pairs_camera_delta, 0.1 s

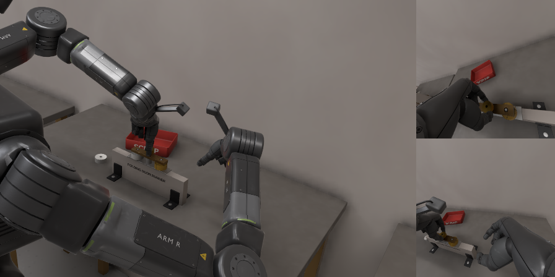R -2 49 1169, -63 43 65, 54 -35 76, 20, tips 15 23 124, 15 71 126, 6 44 74, -10 40 66, -21 39 60. L -163 28 1307, -9 88 47, 0 47 -88, 9, tips 14 -29 124, 15 -64 125, 6 -43 68, -10 -40 61, -21 -40 55. Base. Camera 787, 10 -88 -47

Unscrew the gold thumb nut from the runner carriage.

R: position x=+0 y=+2 z=+0 rotation rx=-0.1 ry=-0.1 rz=+0.0 grip=+1 thumb thumb_x=+0 thumb_y=+0 thumb_z=+0 index index_x=+0 index_y=+0 index_z=+0 middle middle_x=+0 middle_y=+0 middle_z=+0 ring ring_x=+0 ring_y=+0 ring_z=-1 little little_x=+0 little_y=-1 little_z=-1 | L: position x=+1 y=+0 z=-1 rotation rx=+3.4 ry=-28.3 rz=-14.6 grip=-9 thumb thumb_x=+4 thumb_y=-16 thumb_z=-5 index index_x=+3 index_y=+16 index_z=-5 middle middle_x=+0 middle_y=+0 middle_z=-3 ring ring_x=+0 ring_y=+0 ring_z=-2 little little_x=+0 little_y=+0 little_z=-2 | base forward=+0 left=+0 turn_left=+0.0
